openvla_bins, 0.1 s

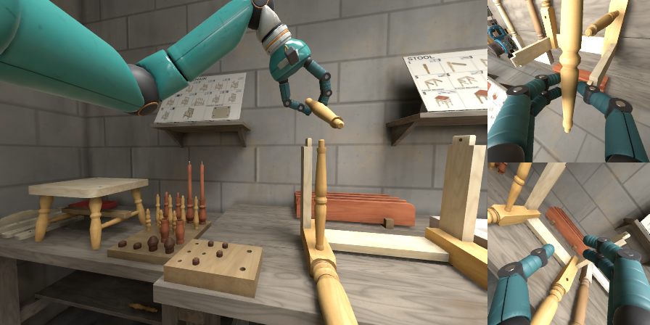R 378 46 219, -8 9 99, 65 -75 12, 42, tips 0 -30 146, 12 29 146, -12 29 147. L 167 -138 427, 60 76 26, -78 49 38, 19, tips 0 19 145, 12 -18 146, -12 -17 146. Base. Head 34 3. Camera 958, 0 -100 -5

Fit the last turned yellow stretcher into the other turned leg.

128 128 128 128 128 128 85 128 128 128 128 128 128 128 128 128 145 121 119 114 130 117 10 128 128 128 128 128 128 128 128 128 128 128 128 128 128
